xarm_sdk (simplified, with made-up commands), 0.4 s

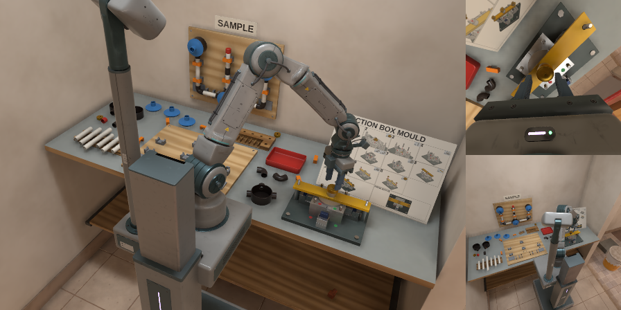R 369 -343 992, -1 0 -100, -68 -73 1, 47. Base. Camera -770 -467 1868, 74 33 -58, 43 -90 4
arm.set_servo_cartesian([369.0, -343.0, 992.1, 179.7, 0.3, -42.9])
arm.set_gripper_position(362)
base.move(0.0, 0.0, 0.0)

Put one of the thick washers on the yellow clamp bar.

arm.set_servo_cartesian([410.5, -264.5, 1006.8, 178.6, 0.3, -20.0])
arm.set_gripper_position(339)
base.move(0.1, 0.0, 0.0)
